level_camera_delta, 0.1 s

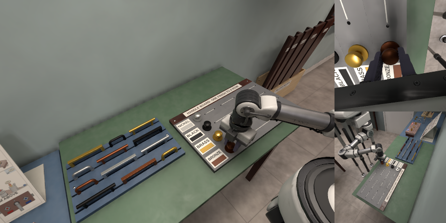R 206 565 351, -1 100 0, 64 1 -77, 31. Base. Camera 613, -6 71 70, 100 8 0

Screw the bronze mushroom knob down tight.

R500498499499555499493 B500500500
